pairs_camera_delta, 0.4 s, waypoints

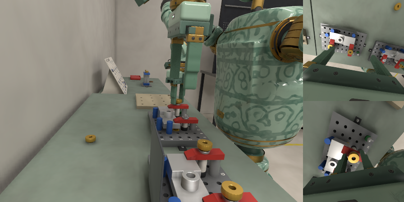R 105 -3 770, -5 97 26, 71 -14 69, 40. L 58 -47 368, -5 96 26, -9 -27 96, 110. Base. Camera 269, 6 -97 -25

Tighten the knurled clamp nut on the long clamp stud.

R: position x=+1 y=+1 z=+0 rotation rx=+2.5 ry=-44.2 rz=-11.8 | L: position x=+0 y=+0 z=+0 | base forward=+0 left=+0 turn_left=+0.0
